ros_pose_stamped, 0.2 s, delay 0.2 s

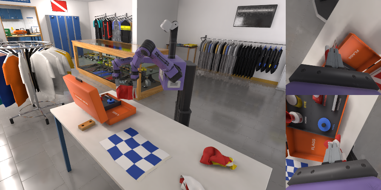R 544 -50 223, 0 0 -100, -37 -93 0, 2. L 373 1 224, 0 0 -100, 36 93 0, 3. Base. Camera 361 1415 776, -4 -91 -41, -100 4 2
right_pose: {position: {x: 0.5436, y: -0.0504, z: 0.2229}, orientation: {x: -0.982, y: 0.186, z: 0.002, w: 0.002}}
right_gripper: {position: 0.0023}
left_pose: {position: {x: 0.3725, y: 0.0008, z: 0.2236}, orientation: {x: -0.185, y: -0.983, z: 0.001, w: 0.002}}
left_gripper: {position: 0.0026}
base: {forward: 0.0000, left: 0.0000, turn_left: 0.000}

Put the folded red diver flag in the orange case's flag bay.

right_pose: {position: {x: 0.5425, y: -0.0503, z: 0.2236}, orientation: {x: -0.983, y: 0.186, z: 0.001, w: 0.002}}
right_gripper: {position: 0.0027}
left_pose: {position: {x: 0.3711, y: 0.0010, z: 0.2237}, orientation: {x: -0.185, y: -0.983, z: 0.001, w: 0.001}}
left_gripper: {position: 0.0033}
base: {forward: 0.0028, left: 0.0003, turn_left: 0.219}
